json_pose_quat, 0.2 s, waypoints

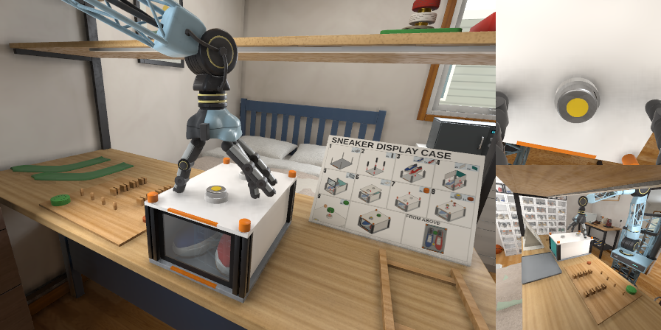R 510 -331 192, 1 -6 -100, 11 -99 6, 152, tips 0 -91 176, 30 123 158, 0 88 179, -30 124 158. Base. Camera 23 -538 421, 91 26 -31, 29 -96 6
{"arm": {"position": [0.510, -0.331, 0.192], "rotation": [0.031, 0.998, 0.055, 0.001], "gripper": 0.152, "thumb": [0.000, -0.091, 0.176], "index": [0.030, 0.123, 0.158], "middle": [0.000, 0.088, 0.179], "ring": [-0.030, 0.124, 0.158]}, "base": [0.000, 0.000, 0.000]}

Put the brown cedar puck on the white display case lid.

{"arm": {"position": [0.510, -0.331, 0.198], "rotation": [0.031, 0.998, 0.051, 0.001], "thumb": [0.000, -0.089, 0.175], "index": [0.030, 0.124, 0.156], "middle": [0.000, 0.085, 0.178], "ring": [-0.030, 0.125, 0.157]}}
